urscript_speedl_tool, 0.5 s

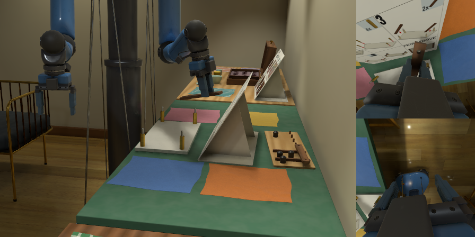R -392 346 1374, 0 100 0, -100 0 0, 94. L 111 307 1525, 22 98 0, -62 14 -78, 23. Base. Camera 1338, 0 26 97, 100 -2 0

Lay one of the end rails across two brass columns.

speedl(in_tool([0.000, 0.000, 0.000, 0.00, 0.00, 0.00]), a=5) # right
rq_move(0) # right
speedl(in_tool([-0.121, 0.092, 0.086, -0.13, -0.30, -0.53]), a=5) # left
rq_move(255) # left
set_base([0.000, 0.000, 0.000])
